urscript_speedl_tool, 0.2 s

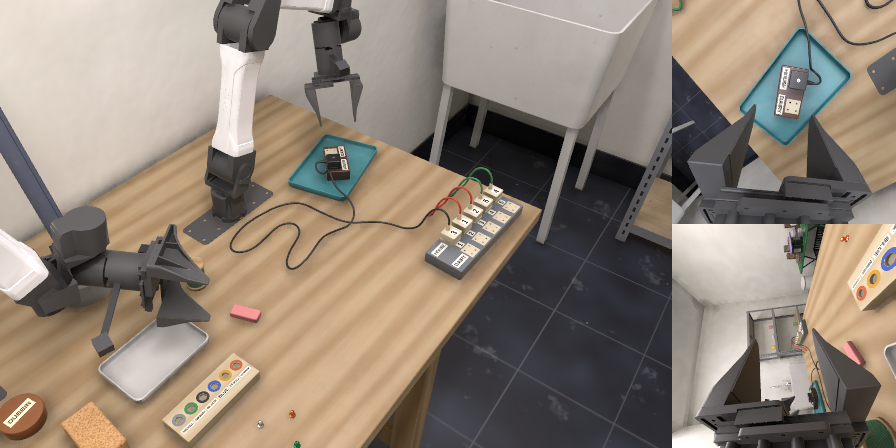R -187 655 552, 99 10 -4, -10 99 -10, 70. L 10 675 1069, 13 93 -33, -99 11 -9, 70. Camera 789, 1 68 74, 100 -1 0

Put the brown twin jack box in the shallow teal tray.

halt
